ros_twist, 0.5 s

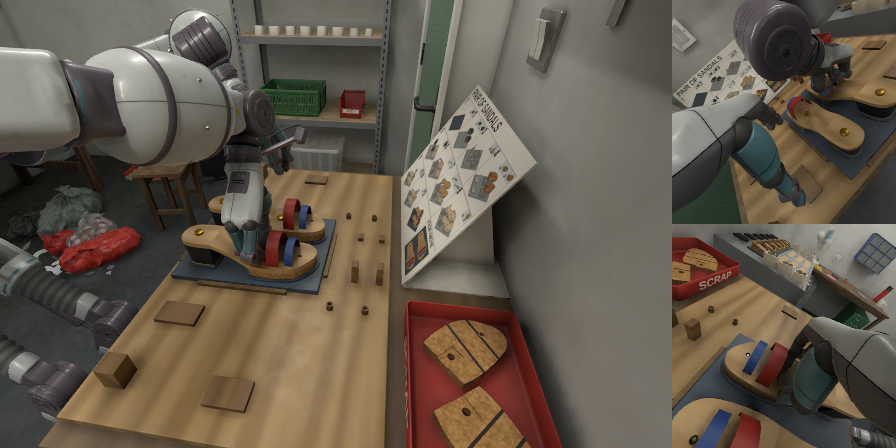R 721 21 50, 8 0 -100, 4 -100 0, 3, tips 22 41 132, 27 71 134, 9 56 79. L 636 233 135, 1 0 -100, -96 29 -1, 119, tips 22 14 152, 30 -130 154, 6 -130 154. Base. Camera 949 -414 463, -15 79 -59, 98 19 0

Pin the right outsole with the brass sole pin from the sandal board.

right_twist: {linear: {x: -0.049, y: -0.025, z: 0.067}, angular: {x: 0.00, y: 0.01, z: 0.42}}
right_gripper: {position: 0.009}
right_thumb: {thumb_x: 0.001, thumb_y: -0.007, thumb_z: 0.001}
right_index: {index_x: -0.002, index_y: 0.012, index_z: 0.002}
right_middle: {middle_x: 0.000, middle_y: -0.001, middle_z: 0.017}
left_twist: {linear: {x: -0.002, y: 0.017, z: 0.014}, angular: {x: 0.00, y: -0.01, z: -0.13}}
left_gripper: {position: 0.119}
left_thumb: {thumb_x: 0.000, thumb_y: 0.000, thumb_z: 0.000}
left_index: {index_x: 0.000, index_y: 0.000, index_z: 0.000}
left_middle: {middle_x: 0.000, middle_y: 0.000, middle_z: 0.000}
cmd_vel: {linear: {x: 0.000, y: 0.000}, angular: {z: 0.000}}
